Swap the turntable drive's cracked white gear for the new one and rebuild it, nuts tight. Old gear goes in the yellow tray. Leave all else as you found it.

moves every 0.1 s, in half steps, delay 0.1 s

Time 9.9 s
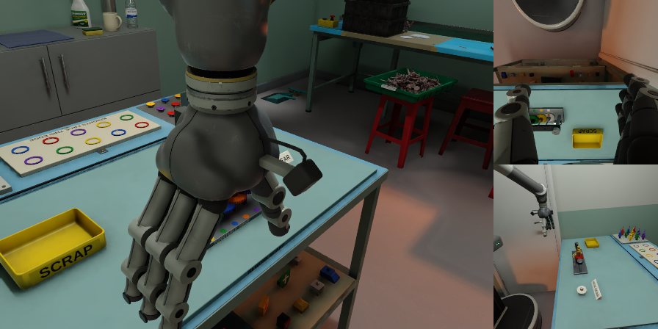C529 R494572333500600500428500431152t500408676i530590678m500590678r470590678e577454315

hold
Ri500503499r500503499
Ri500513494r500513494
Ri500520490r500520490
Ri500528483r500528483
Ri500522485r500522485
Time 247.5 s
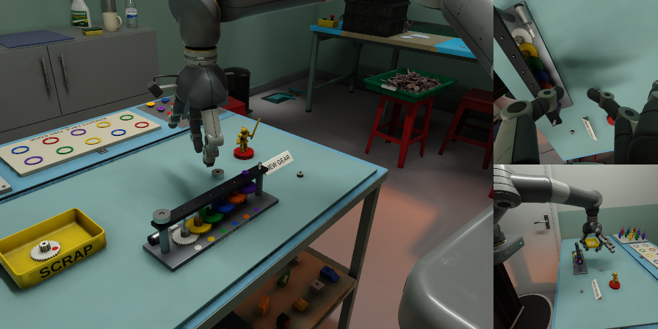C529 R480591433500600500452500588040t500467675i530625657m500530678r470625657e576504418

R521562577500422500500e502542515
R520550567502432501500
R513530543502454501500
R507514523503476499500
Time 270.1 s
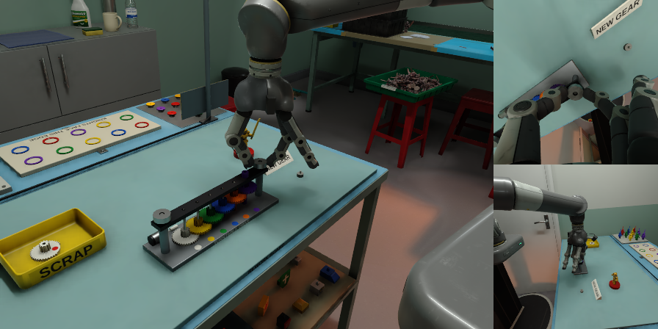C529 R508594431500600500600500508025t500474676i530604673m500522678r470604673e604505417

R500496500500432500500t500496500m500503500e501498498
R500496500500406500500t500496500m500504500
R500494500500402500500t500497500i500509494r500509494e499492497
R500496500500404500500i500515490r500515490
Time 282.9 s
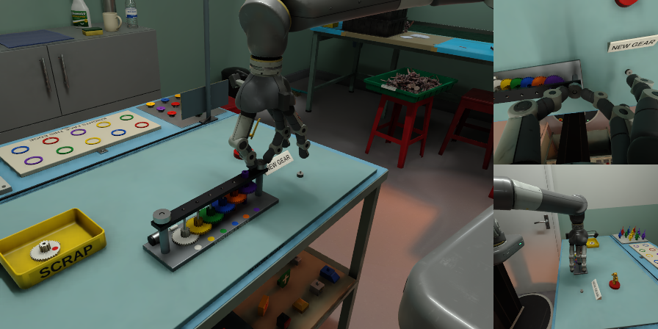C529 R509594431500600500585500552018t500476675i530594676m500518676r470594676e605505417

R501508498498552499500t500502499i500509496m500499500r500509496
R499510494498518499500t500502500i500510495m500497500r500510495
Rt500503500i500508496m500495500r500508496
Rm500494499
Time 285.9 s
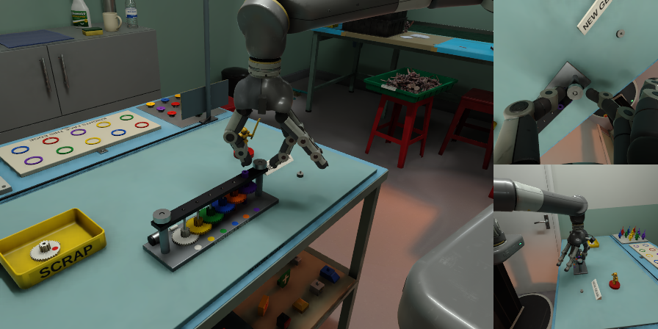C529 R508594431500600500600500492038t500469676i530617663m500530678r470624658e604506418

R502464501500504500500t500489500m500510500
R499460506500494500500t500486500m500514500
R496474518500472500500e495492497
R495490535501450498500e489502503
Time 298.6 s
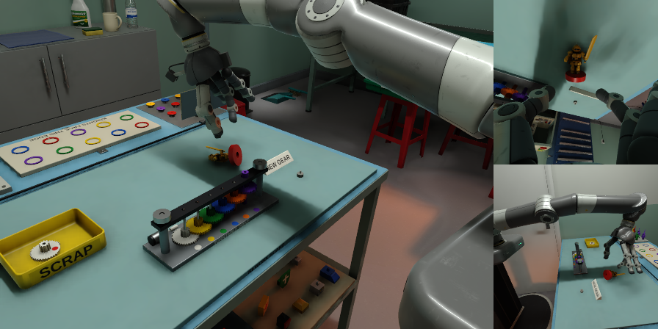C529 R488593471535593487533500594072t500452676i530625657m500546678r470625657e534525409

R519566493e548500530
R525556494e552500530
R518550494
R510534495
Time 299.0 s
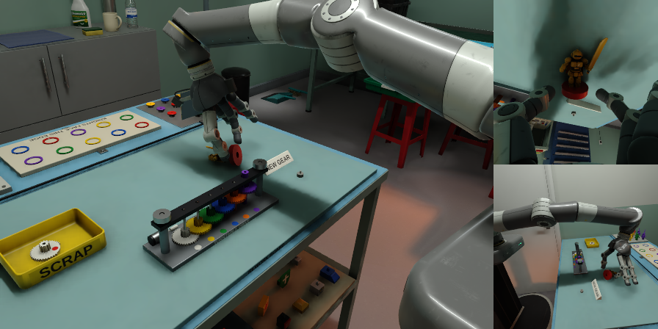C529 R492607470536593488531500595072t500452676i530625657m500546678r470625657e540528414

R507518497
hold
hold
hold
R502500501t500508500m500492500
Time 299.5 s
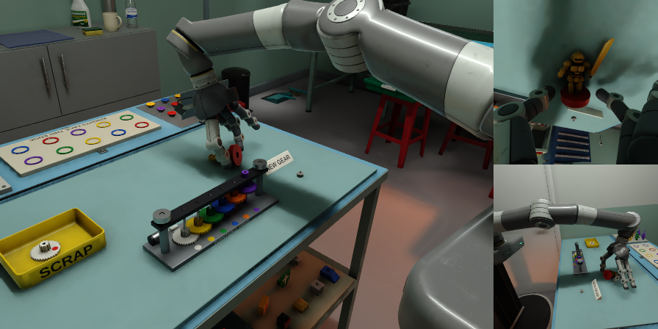C529 R493611469536593488531500595072t500452676i530625657m500546678r470625657e543528416

Rt500512500m500488500
Rt500512500m500488500
Rt500512500m500488500
Rt500512500m500489500
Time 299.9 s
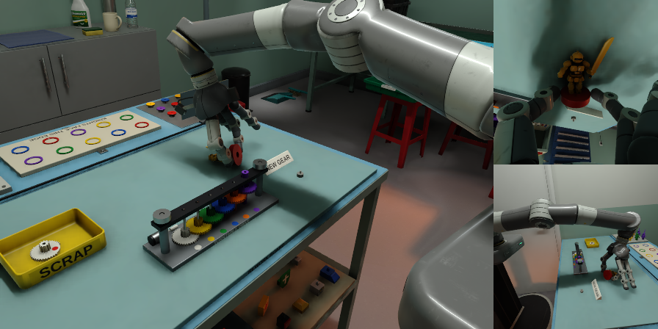C529 R493611469536593488531500595051t500462676i530625657m500536678r470625657e543528416

Rt500501500i500499501m500496499r500499501
Rt500503498i500496503m500491497r500494505
Rt500504498i500491507m500488496r500493506
Rt500506498i500492506m500490497r500492506
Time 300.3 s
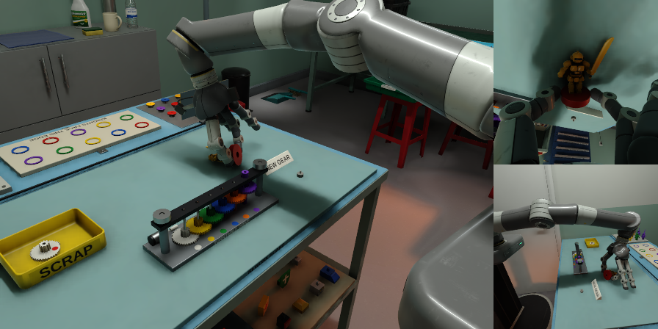C529 R493611469536593488531500595049t500462676i530622659m500535678r470622660e543528416

Rt500509499i500492506m500489498r500492506
Rt500509498i500492506r500492506
Ri500492505r500492505
Ri500492505r500492505
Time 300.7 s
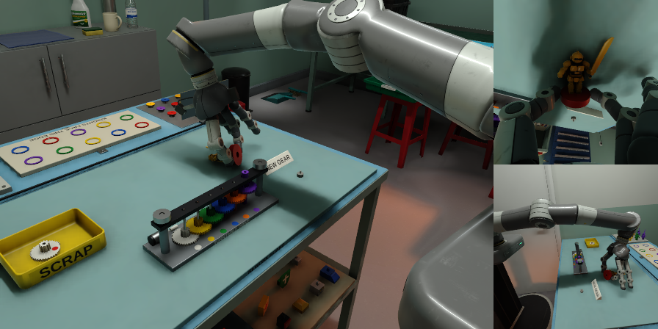C529 R493611469536593488531500595048t500463676i530612667m500535678r470612667e543528416

R500496500i500492505r500492505
R500492500i500492505r500492505
R500478500i500492505r500492505
R500458500t500507499i500493504m500488497r500493503
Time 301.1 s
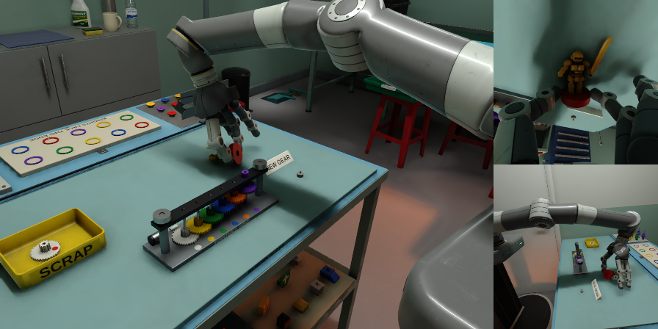C529 R493610469536593488531500595048t500463676i530602673m500535678r470602673e543528416

R501446498502500504500
R499450497504500509500
R502464501507500516500i500499500r500498501
R499486502507500526500e587470526
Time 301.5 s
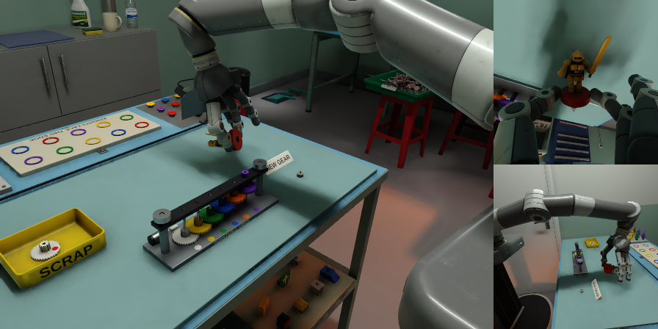C529 R493599469531595490531500595048t500463676i530597676m500534678r470597675e547520416

R499496502510500532500e609480530
R499500502511500535500i500498500
R498500499510500537500
R498500499510500537500
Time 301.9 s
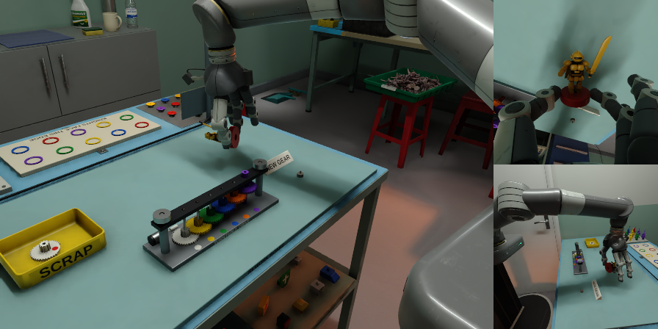C529 R492599469509600498530499595048t500463676i530595676m500534678r470595676e568515421

R500500500510500537500
R500502500510500537500
R497502501510500537500e597538506
R497502501510502537500
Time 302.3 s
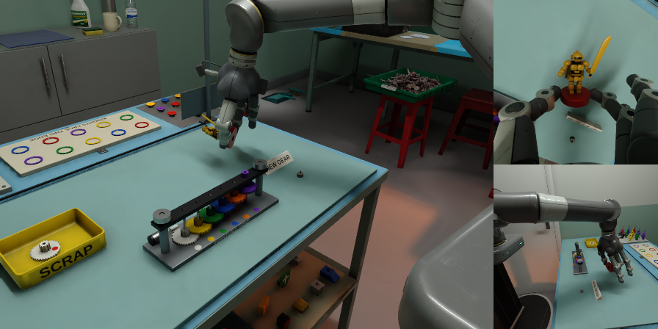C529 R491599470482598506530499595048t500463676i530594676m500534678r470595676e590516423

R499504502511500535500
R500504500511500535500
R500504500511500535500
R499504502510500537500
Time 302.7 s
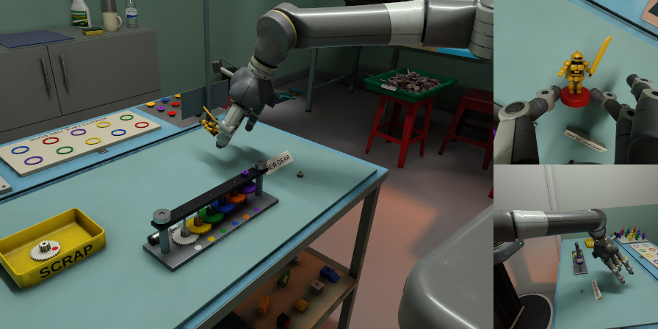C529 R490599470457589514531499595048t500463676i530594676m500534678r470595676e609526423

R497506501510500537500e571578485
R498506499511500535500
R500512500510500530500
R500526500507500523500
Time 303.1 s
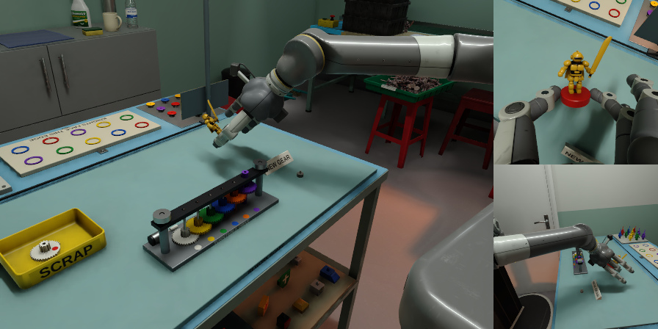C529 R489600470436574521531500595048t500463676i530594676m500534678r470595676e624540420

R497542501505500515500
R498554499
R500546500501500503500e503538495
R500530500
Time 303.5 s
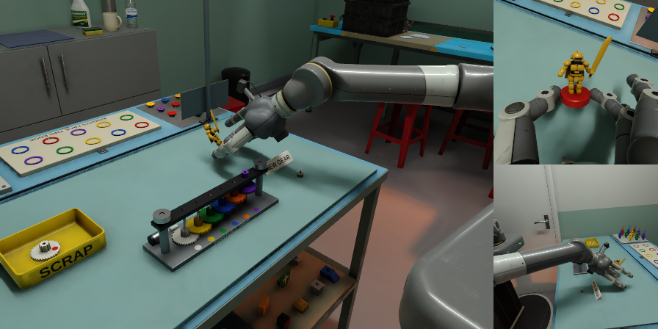C529 R489609470430567523531500595048t500463676i530594676m500534678r470595676e629552417

R502514501
hold
hold
hold
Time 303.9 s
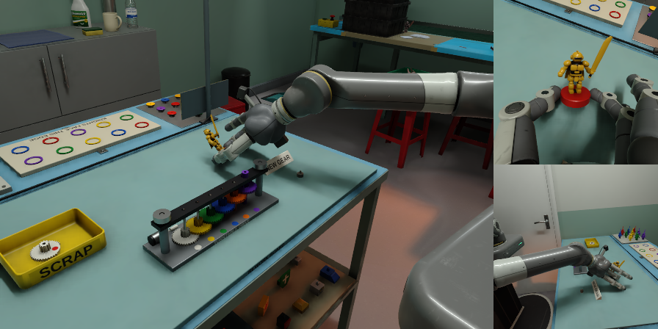C529 R489611470429567524531498595048t500463676i530594676m500534678r470595676e629555417

R500506500501500498500
R501506498507500497500
R501504498507502497500
R500502500507502497500
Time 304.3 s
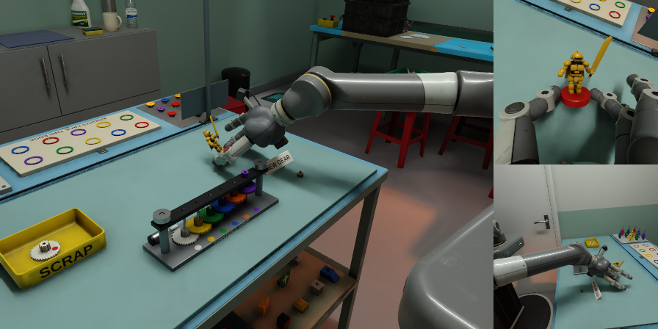C529 R489612470431567527531494595048t500463676i530594676m500534678r470594676e629554417

R498500499503500492500
R499500497498500487500
R498500499498500485500
R500500500495502485500
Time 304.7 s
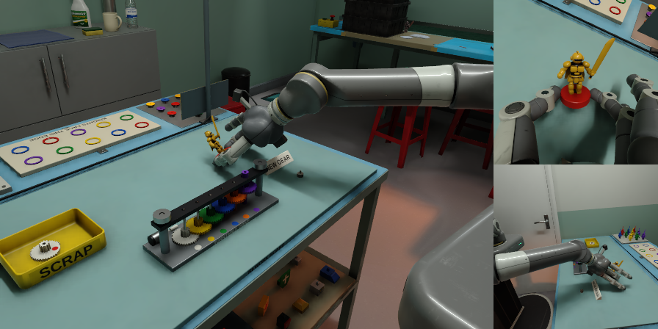C529 R489612470436571528531490595048t500463676i530594676m500534678r470595676e627551418

R500500500492502486500
R500500500492502486500
R500500500495502485500
R498500499495500485500
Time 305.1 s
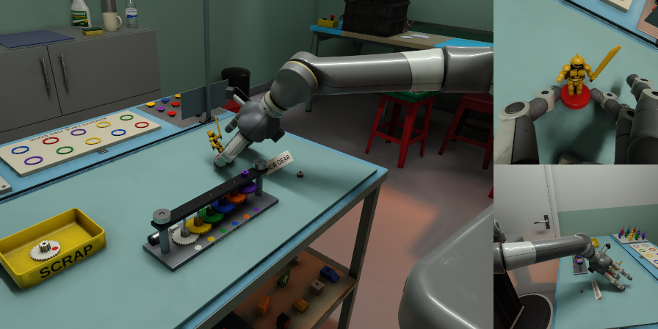C529 R489612470444579526531491595048t500463676i530594676m500534678r470595676e621543421

R500500500493500484500
R500500500492502486500
R500502500492502486500
R500502500495500485500
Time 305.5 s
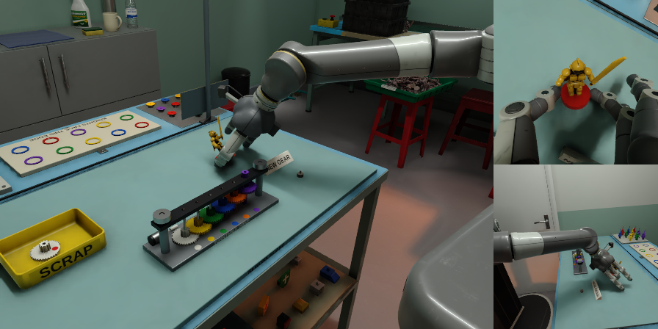C529 R489612470453585522531493595048t500463676i530594676m500534678r470595676e615537423

R498500499495500485500
R498500499492502486500
R498502499492502486500
R499502502495500485500
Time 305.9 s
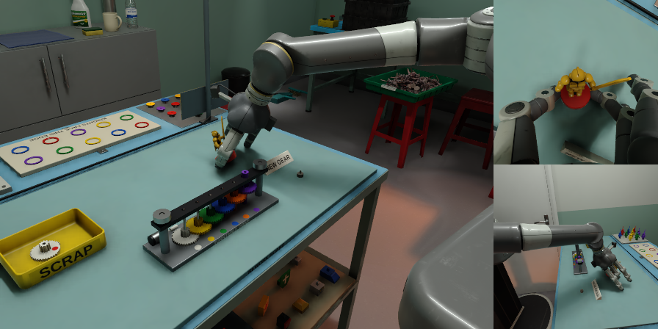C529 R490613470463591518531494595048t500463676i530594676m500534678r470595676e608532424

R499502502495500485500
R498500499492500486500
R500502500492500486500e465494504
R499502502492502486500
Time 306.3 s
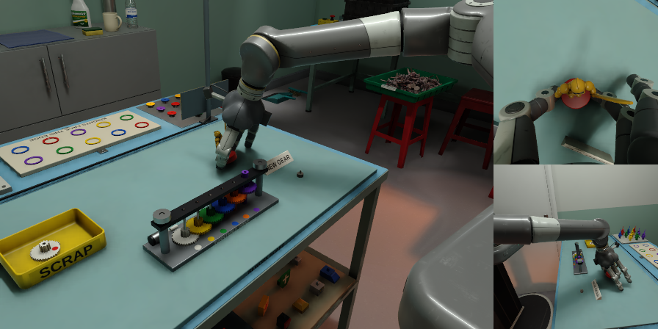C529 R490613470473595513531495595048t500463676i530594676m500534678r470595676e600528425

R497502501494502487500
R498502499495500485500
R500502500493500484500
R499502502494500487500
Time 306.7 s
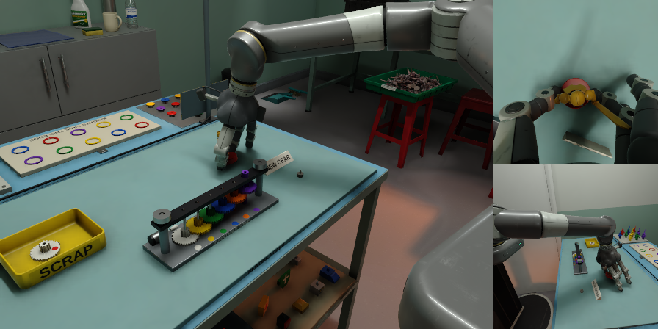C529 R490613470483598509531497595048t500463676i530594676m500534678r470595676e592526425

R499500502496500491500
R500500500499500497500
hold
hold
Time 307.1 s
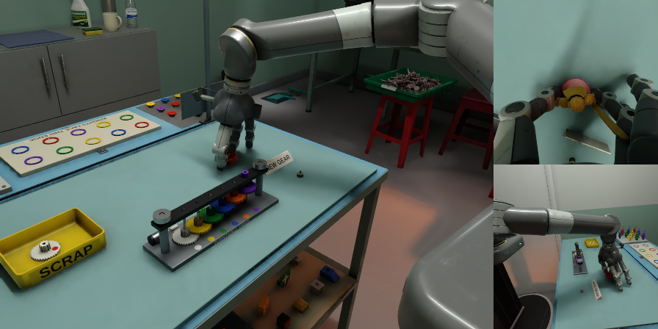C529 R490614470488599506531498595048t500463676i530594676m500534678r470595676e586525425

Rt500506499m500491499
Rt500502500m500497500
Rt500499500m500501500
Rt500498500m500502500
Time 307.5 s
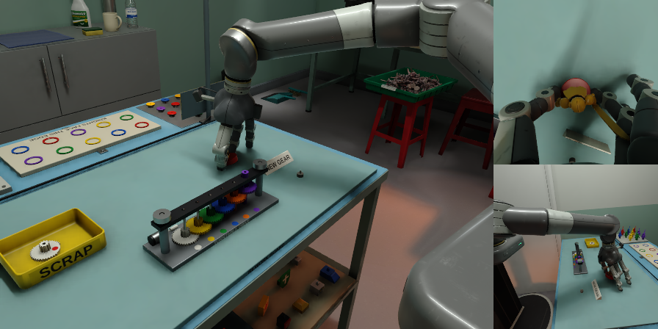C529 R490614470488599507531497595050t500462676i530594676m500535679r470595676e586525425

Rt500496500m500503500
Rt500495500m500503500
Rt500486500i500514493m500511500r500515492
Rt500486500i500520489r500520489
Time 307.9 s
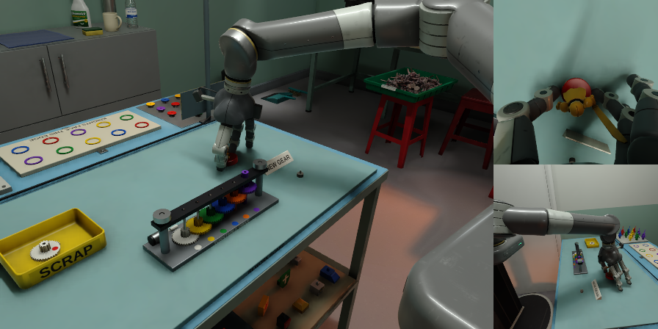C529 R490614470488599507531497595057t500459676i530595676m500539679r470595676e586525425

Rt500487499r500520488
Rt500494499i500517488r500515489
Rt500501500i500511492r500511491
R500494500496500500500i500509493
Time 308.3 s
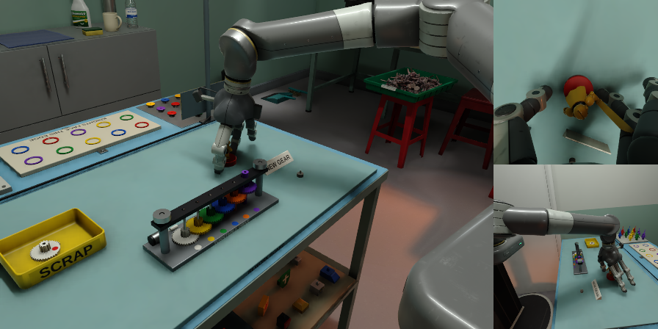C529 R490614470488599507531497595078t500446675i530617663m500548679r470618662e586525425

R500484500494500499500i500505496r500504496
R499462502495500492500t500502500r500502498
R497442501495500485500
R497426501493500484500r500501499e452458487
